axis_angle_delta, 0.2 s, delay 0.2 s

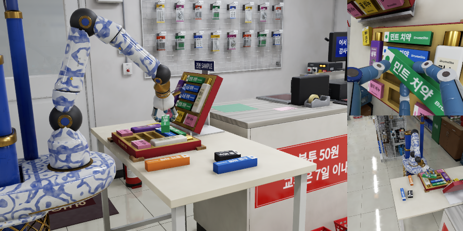R 484 79 136, 30 55 -78, -38 -69 -62, 41, tips 0 -36 146, 22 10 147, -22 12 147. Base. Camera -122 -1211 436, 44 88 -20, 89 -45 -3

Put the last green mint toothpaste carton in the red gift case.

position: -5.4 8.3 -2.6; rotation: 0.00 0.01 1.00 24.1; gripper: 2.6; thumb: 0.0 0.0 0.0; index: -1.7 -0.3 -0.7; middle: 1.9 -0.3 -0.8
base: 0.0 0.0 0.0
